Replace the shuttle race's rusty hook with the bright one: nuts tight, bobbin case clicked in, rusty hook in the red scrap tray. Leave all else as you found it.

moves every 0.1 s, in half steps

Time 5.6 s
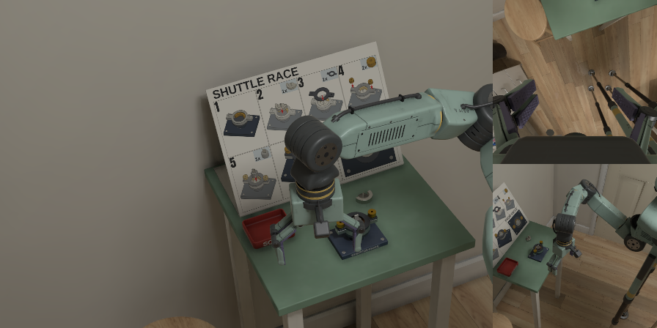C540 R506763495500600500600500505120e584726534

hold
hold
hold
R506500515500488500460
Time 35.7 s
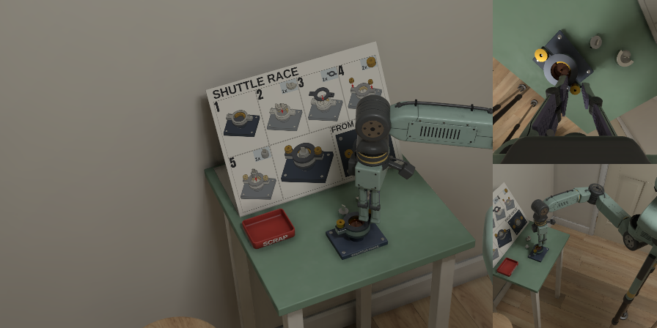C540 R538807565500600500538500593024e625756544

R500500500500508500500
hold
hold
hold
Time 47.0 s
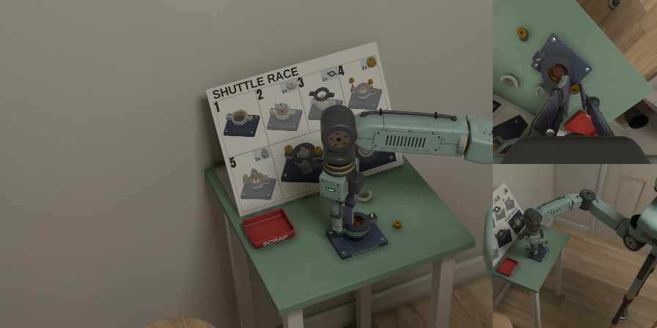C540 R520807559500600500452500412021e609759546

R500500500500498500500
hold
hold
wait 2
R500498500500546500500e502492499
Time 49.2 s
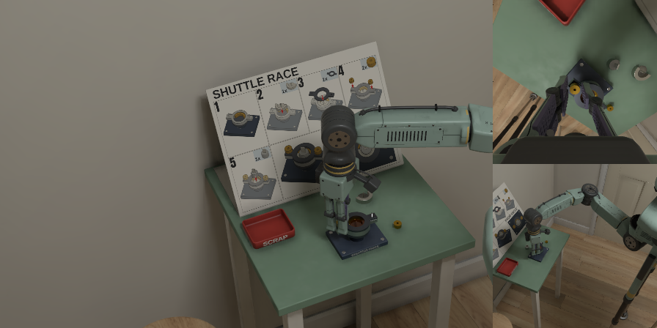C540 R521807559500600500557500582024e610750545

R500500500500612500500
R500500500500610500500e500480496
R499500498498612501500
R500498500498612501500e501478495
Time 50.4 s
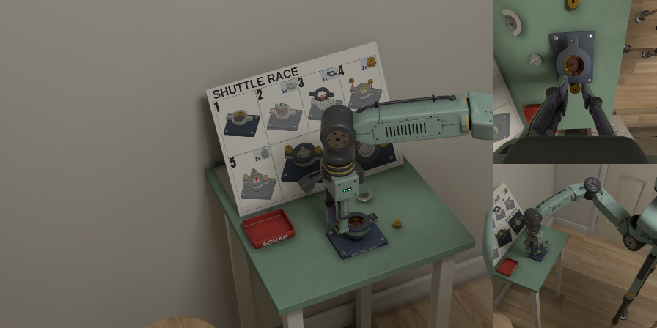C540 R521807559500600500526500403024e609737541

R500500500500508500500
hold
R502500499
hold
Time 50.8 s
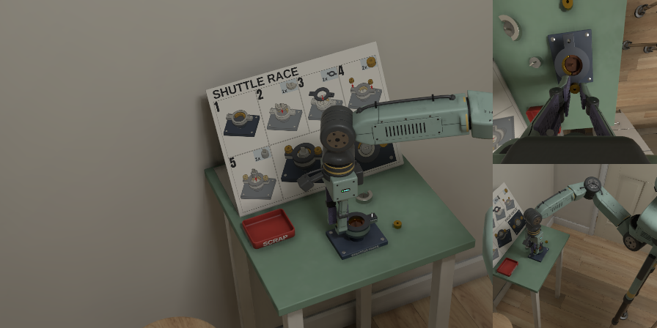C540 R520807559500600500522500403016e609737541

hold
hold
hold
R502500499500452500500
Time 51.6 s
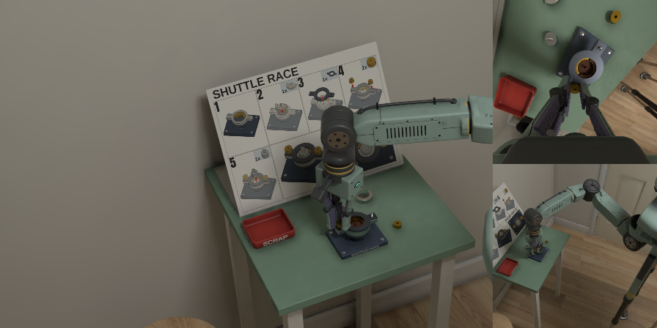C540 R520807559500600500583500445016e610742543

R501500502500388500500e503520505
R501500502500390500500
R500500500500390500500e500518504
R498500501500388500500
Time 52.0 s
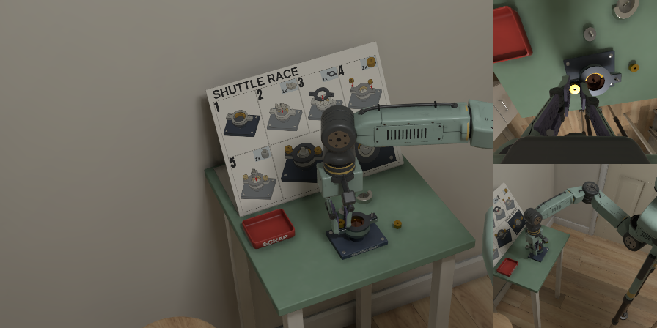C540 R521807558500600500597500526016e610746544

R498500501501390502500e500518504
R498500501501392502500
R498500501501388502500e498516504
R498500501500390500500
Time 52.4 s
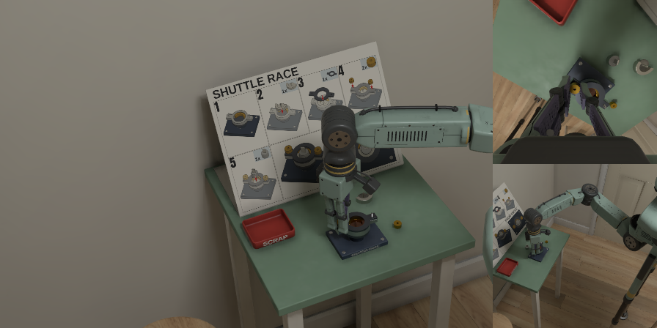C540 R521807559500600500547500588016e610750545

R498500501500388500500e499514503
R497500499501388502500
R497500499501388502500e501512502
R497500499500388500500
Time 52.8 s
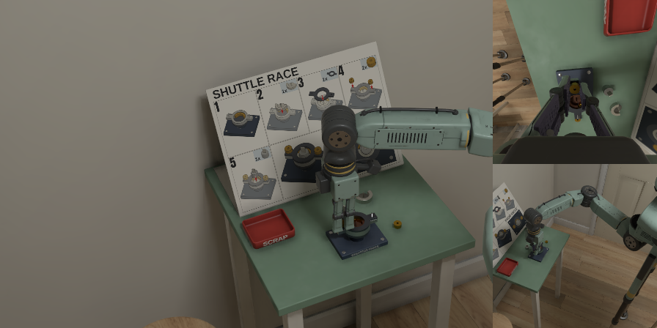C540 R521807559500600500465500594016e610753545

R499500498500390500500e497512502
R499500498500388500500
R499500498500388500500e503510501
R499500498500390500500
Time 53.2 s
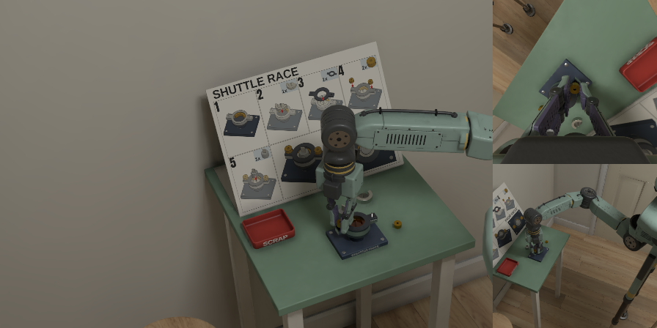C540 R521807559500600500407500538015e609756546

R499500498500386500500e498508501
R499500498500386500500
R501500497500388500500e503508501
R501500497500392500500
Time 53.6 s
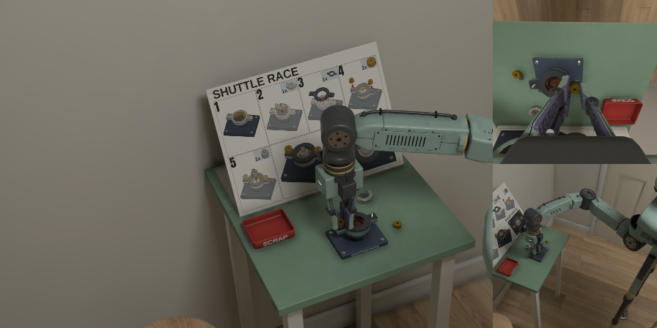C540 R520807559500600500410500456015e609758546

R501500497500396500500e498508501
R501500497500422500500
R501500497500454500510
R502500499499478498508
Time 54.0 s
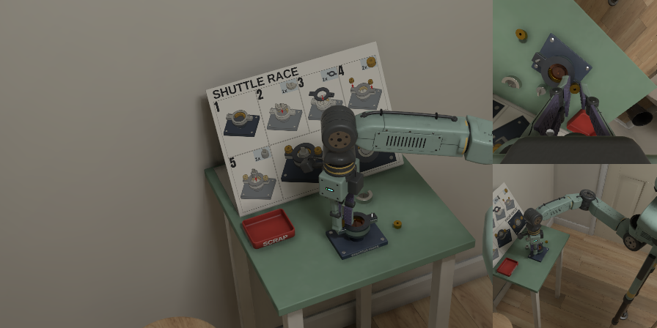C540 R520807559500600501450500414016e609760546

R502500499499492498500
R500502500500498500500
hold
hold
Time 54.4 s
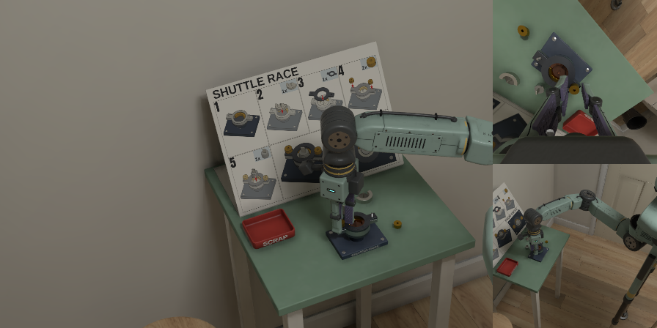C540 R520807559500600500453500412024e609760546

hold
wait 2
R500500500500546500500e502490499
R500500500498594501500
R501498502498608501500e502490499
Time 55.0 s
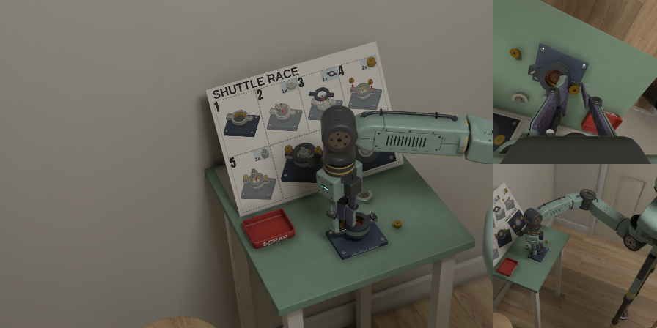C540 R521807559500600500419499441024e609759546

R500500500500608500500
R500500500500610500500e502488499
R500500500500610500500
R500498500500612500500e503488498
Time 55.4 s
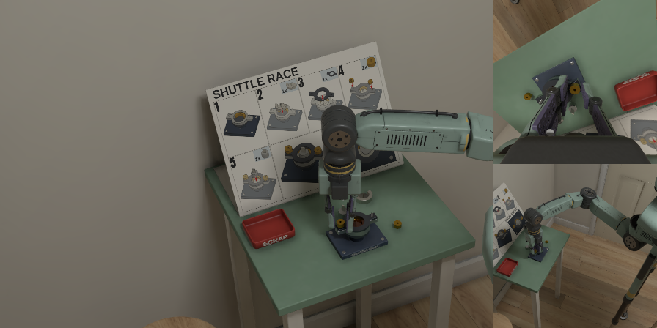C540 R521807559500600500402500520024e610757546

R500500500500610500500
R500500500500610500500e499486498
R500500500498612501500
R500500500498612501500e499484498
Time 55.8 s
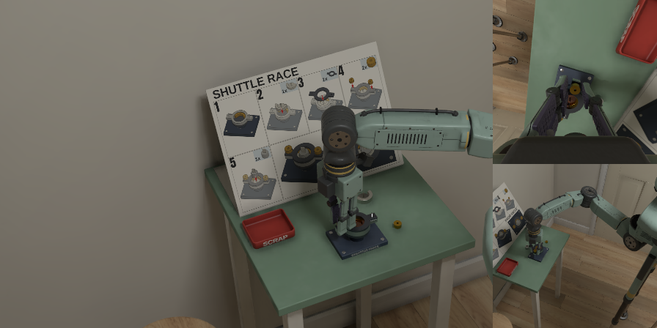C540 R521807559499600500449500586024e610754545

R500500500500612500500
R500500500500610500500
R499500498498612501500e501486497
R500500500498612501500
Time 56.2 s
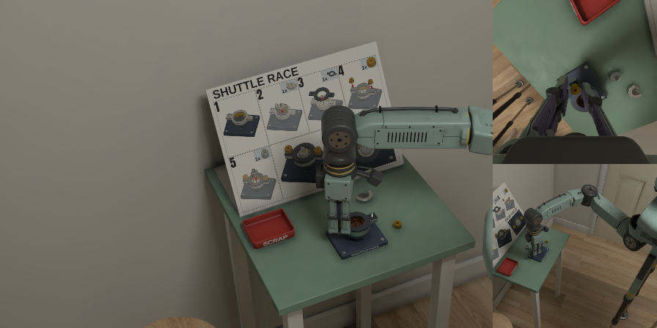C540 R520807559499600500531500595024e610751545

R500498500500608500500e498482497
R500500500499610498500
R500500500500612500500e498482497
R500500500500610500500
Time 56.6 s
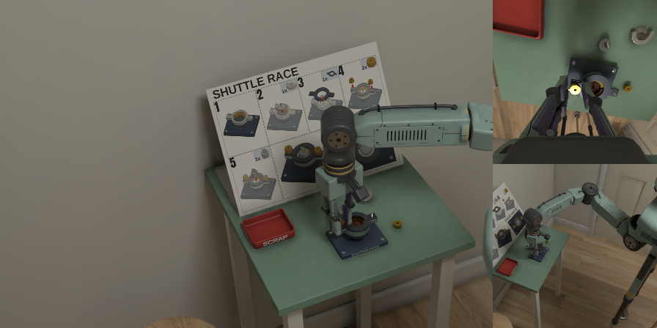C540 R520807559500600501591500541024e610748544

R500500500498610501500e500480496
R500500500498608501500
R501500502500612500500e497478495
R500500500500612500500
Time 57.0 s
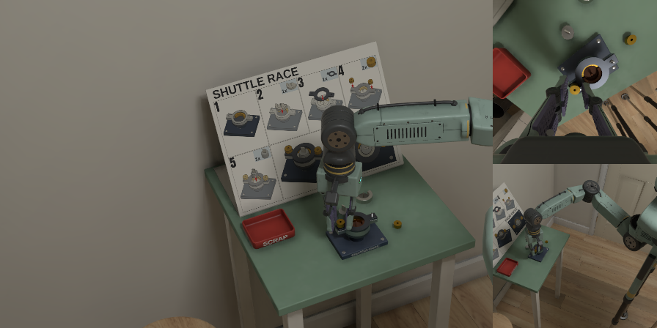C540 R521807559500600500592500460024e610744543

R500498500500610500500e499478494
R500500500500610500500
R500500500500604500500e498474492
R500500500500574500500
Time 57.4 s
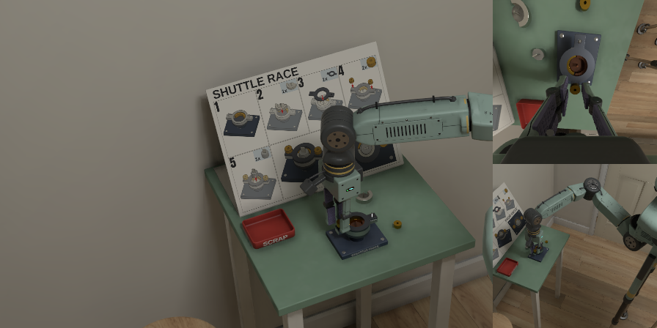C540 R521807559500600500536500407024e609739542

R500498500500542500484
R500500500500520500500
R500502500500508500500
hold
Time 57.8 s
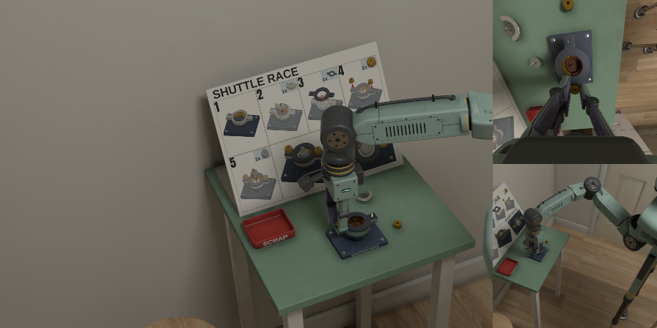C540 R521807559500600500523500403016e609737541

R500500500
hold
hold
hold
hold
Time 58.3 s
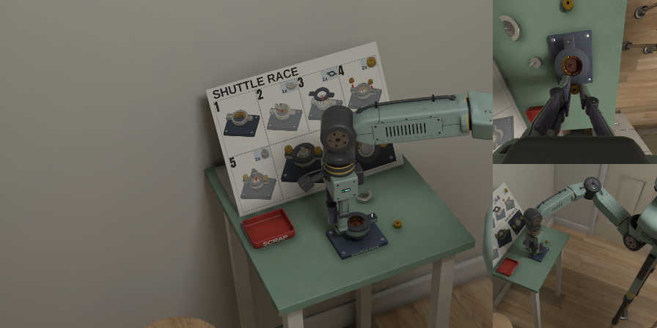C540 R521807559500600500523500403015e609737541

R500500500500454500500
R500500500500408500500e506520506
R500500500500390500500
R500500500500390500500e506522506
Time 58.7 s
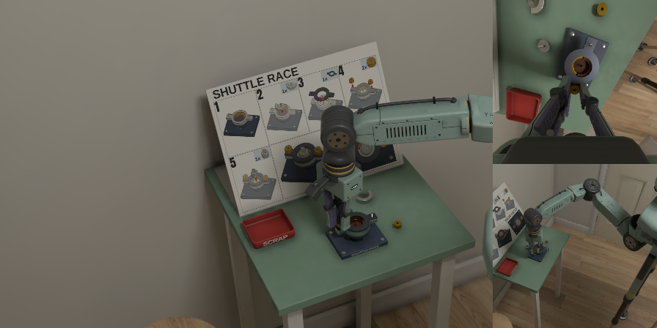C540 R521807559500600500570500429015e609741543

R500500500500390500500
R500500500500390500500e503520505
R500500500500388500500
R499500498500388500500e500518504
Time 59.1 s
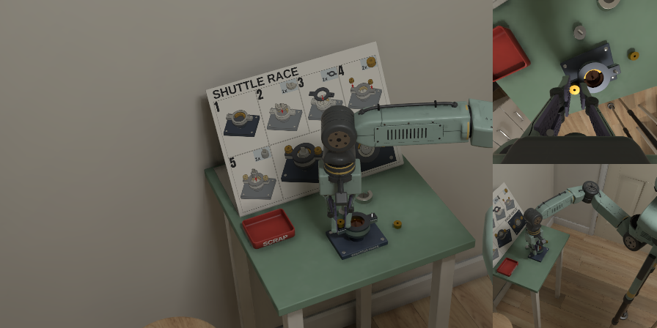C540 R521807559500600500600500505015e610746544

R499500498500392500500
R499500498500390500500e498516504
R499500498500388500500
R499500498500390500500e499514503
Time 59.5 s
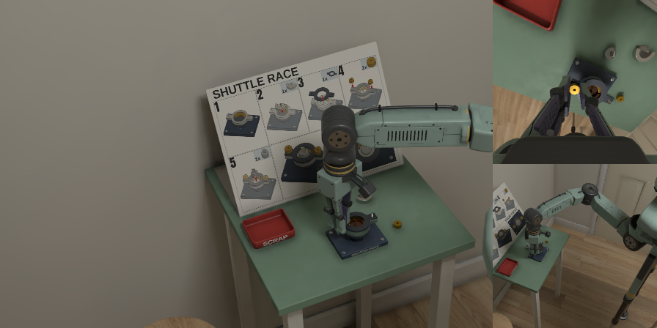C540 R521807559500600500564500577015e610750545

R499500498500388500500
R499500498500390500500e499514503
R499500498500390500500
R499500498500392500500e497510502
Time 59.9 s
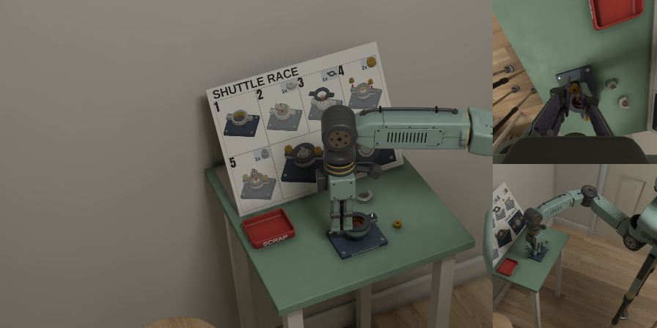C540 R521807559500600500485500599015e610753545

R499500498500390500500
R499500498500390500500e497512502
R499500498500388500500
R501500497500388500500e498506501
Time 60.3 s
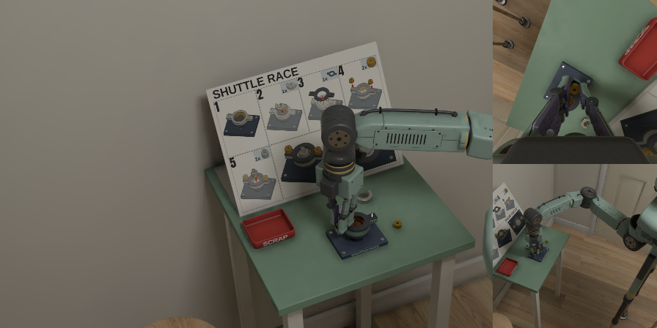C540 R520807559500600500416500555015e610756546

R502500499500390500500
R502502499500390500500e503510501
R500502500500388500500
R500502500500390500500e498510501
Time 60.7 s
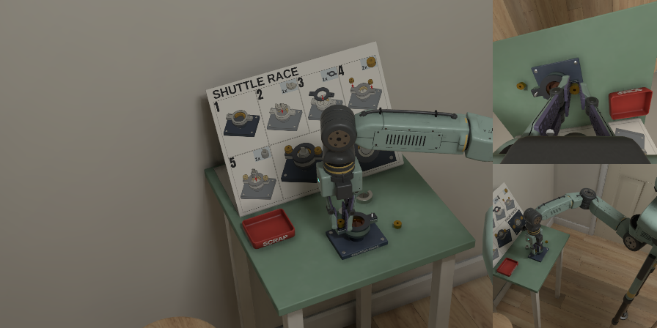C540 R520807559500600500403500476015e609758546

R500502500501388502500
R500502500501396502500e503506501
R500502500500424500500
R500502500500456500510
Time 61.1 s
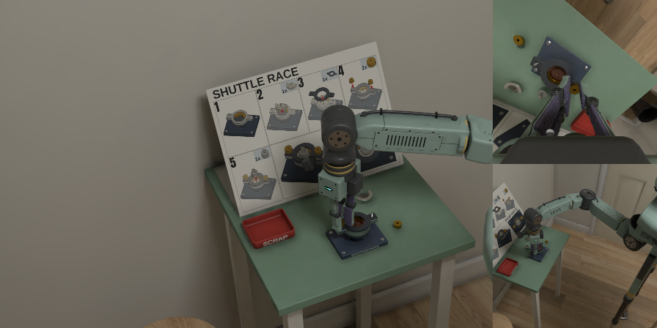C540 R521807559500600500444500417015e609759546

R500502500500480500509
R500502500500492500500
hold
hold
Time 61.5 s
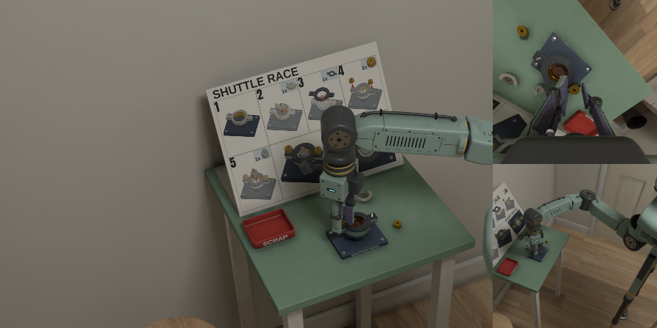C540 R520807559500600500453500412024e609760546

R500500500500500500500
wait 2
R500500500500542500500
R500500500500584500500e502490499
R500500500500600500500
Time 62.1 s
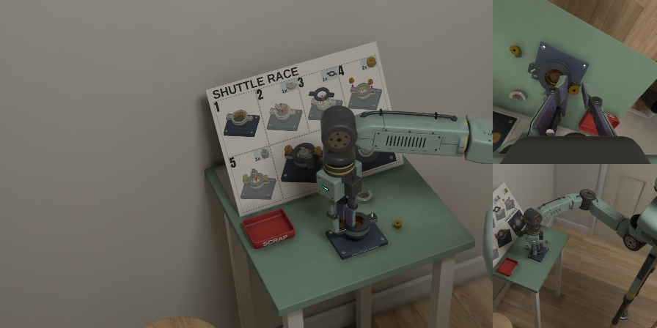C540 R520807559500600500422500438024e609759546

R501498502500602500500e502490499
R500498500500598500500
R500500500500598500500e502492499
R500500500500598500500
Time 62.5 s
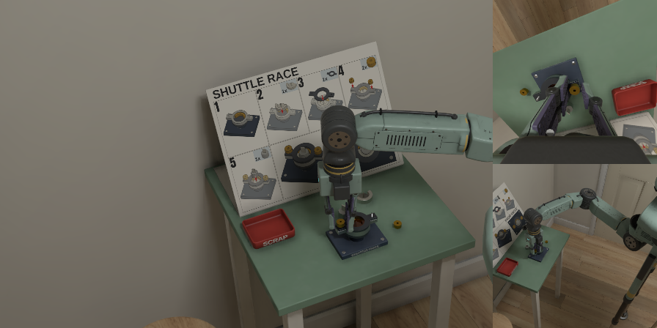C540 R520807559500600500400500508024e609757546

R500500500500602500500e503488498
R500500500500600500500
R500500500500598500500e503488498
R500500500498600501500
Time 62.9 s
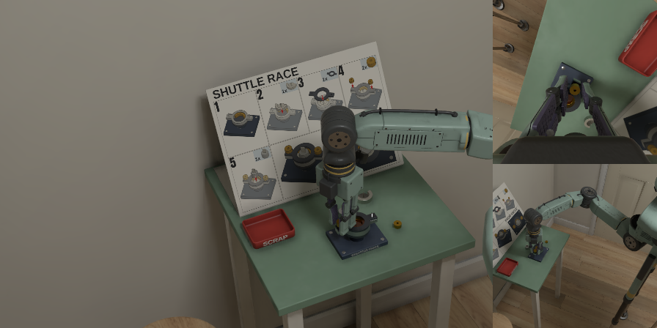C540 R520807559500600500433500575024e610755545

R500500500498600501500e503488498
R500500500500600500500
R500500500500600500500e499486498
R500500500500600500500
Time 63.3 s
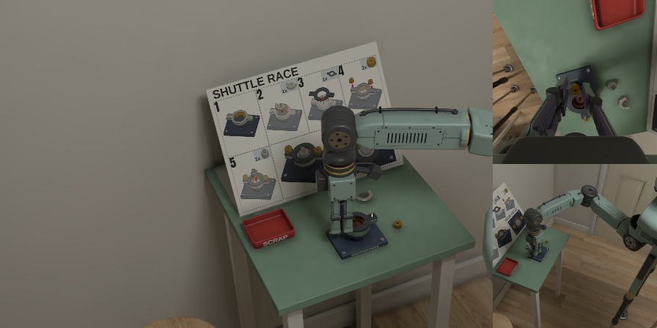C540 R521807559500600500503500600024e610753545

R500500500500600500500e501486497
R500500500498600501500
R500498500498596501500e501486497
R500500500500570500500
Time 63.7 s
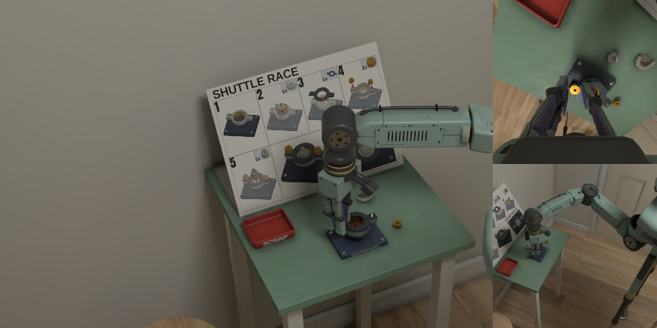C540 R521807559499600500568500573024e610750545

R500500500500542500483
R500500500500520500500
R500500500500508500500
hold
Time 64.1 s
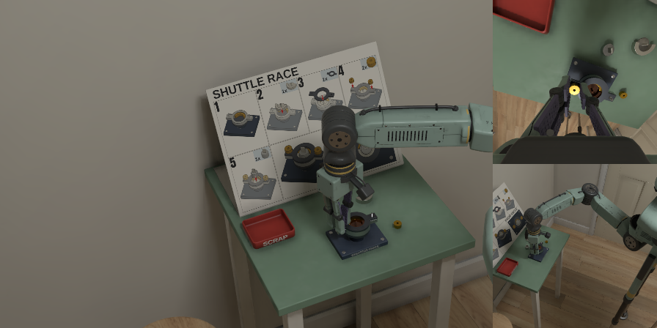C540 R521807559500600500578500563016e610749544

hold
hold
hold
R499500498500458500500e498502501
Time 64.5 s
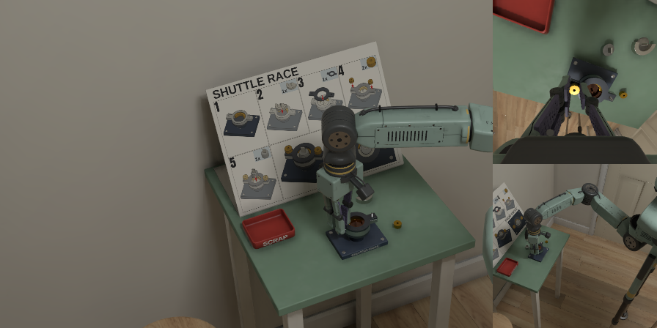C540 R521807559500600500576500565015e610749544

R499500498500416500500
R499500498500398500500e499514503
R499500498500398500500
R499500498500396500500e497510502
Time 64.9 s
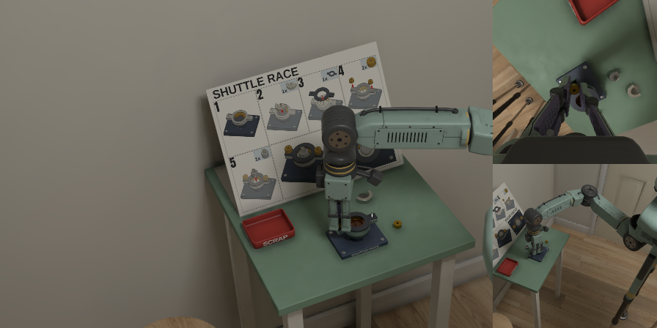C540 R521807559500600500512500599015e610752545

R499500498500396500500
R499500498500396500500
R499500498500398500500e497512502
R501500497500398500500
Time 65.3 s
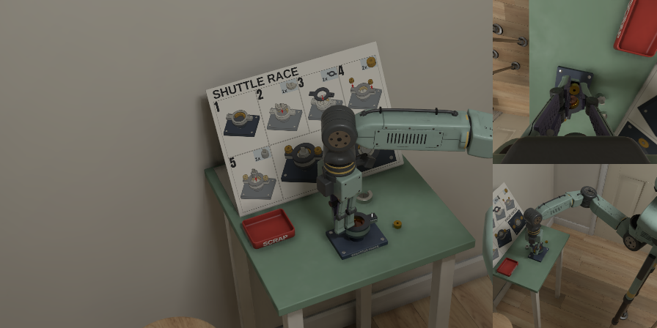C540 R520807559499600500439500580015e610754545

R501500497500398500500e498506501
R501500497500398500500
R501498497500396500500
R501496497500396500500e498508501
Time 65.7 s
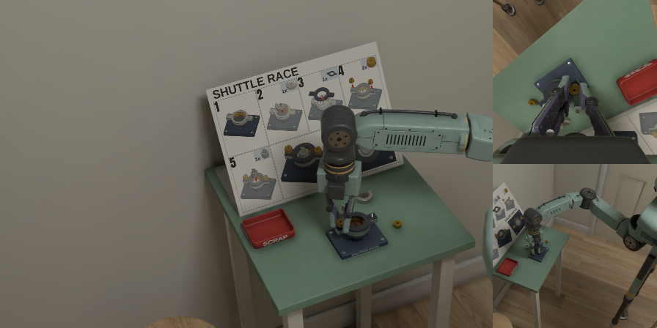C540 R520807559500600500401500515015e609757546

R502492499500394500500
R502492499502404499500e500500500
R502492499502420499500
R502492499500424500500
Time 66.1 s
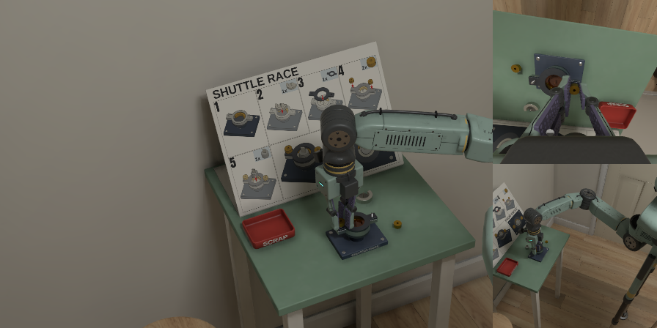C540 R521806559500600500414500449015e609758546

R500494500500426500500e500502500
R500502500500426500500
R500502500500432500500
R500500500500458500500
